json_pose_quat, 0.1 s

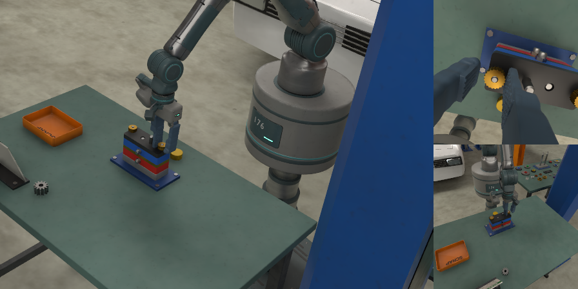R 590 -11 121, 0 1 -100, 17 -99 -1, 34. Base. Camera 1520 1192 1170, -57 -60 -56, -77 63 12
{"arm": {"position": [0.590, -0.011, 0.121], "rotation": [0.004, -0.996, -0.084, -0.002], "gripper": 0.034}, "base": [0.000, 0.000, 0.000]}

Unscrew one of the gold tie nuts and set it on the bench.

{"arm": {"position": [0.590, -0.009, 0.121], "rotation": [0.004, -0.997, -0.081, -0.001], "gripper": 0.000}}
